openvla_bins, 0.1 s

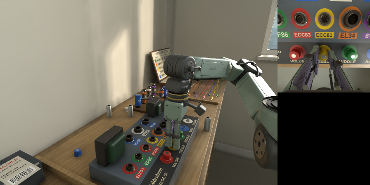R 118 159 576, 1 95 33, 47 -29 83, 21. Base. Camera 432, -1 -95 -32

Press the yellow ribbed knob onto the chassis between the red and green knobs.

128 130 129 128 128 128 1 128 128 128
